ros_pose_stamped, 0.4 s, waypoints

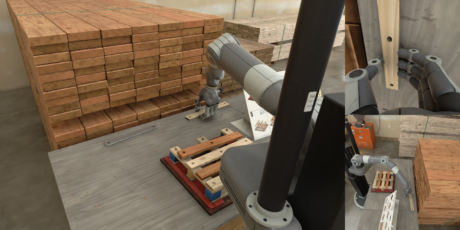R 814 -34 11, 18 8 -98, -90 -38 -19, 34, tips 0 -59 177, 30 -3 168, 0 -2 168, -30 -2 168. Base. Camera -364 429 701, 85 -20 -48, -23 -97 0
pose: {position: {x: 0.8139, y: -0.0344, z: 0.0109}, orientation: {x: -0.830, y: 0.549, z: -0.054, w: 0.081}}
gripper: {position: 0.0336}
thumb: {thumb_x: 0.0000, thumb_y: -0.0593, thumb_z: 0.1773}
index: {index_x: 0.0303, index_y: -0.0026, index_z: 0.1679}
middle: {middle_x: 0.0000, middle_y: -0.0024, middle_z: 0.1676}
ring: {ring_x: -0.0303, ring_y: -0.0023, ring_z: 0.1678}
base: {forward: 0.0000, left: 0.0000, turn_left: 0.000}

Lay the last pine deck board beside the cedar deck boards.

pose: {position: {x: 0.7986, y: -0.0337, z: 0.0922}, orientation: {x: -0.861, y: 0.499, z: -0.049, w: 0.085}}
gripper: {position: 0.0187}
thumb: {thumb_x: 0.0000, thumb_y: -0.0400, thumb_z: 0.1764}
index: {index_x: 0.0303, index_y: -0.0091, index_z: 0.1647}
middle: {middle_x: 0.0000, middle_y: -0.0096, middle_z: 0.1631}
ring: {ring_x: -0.0303, ring_y: -0.0086, ring_z: 0.1647}
base: {forward: -0.0002, left: 0.0000, turn_left: 0.000}
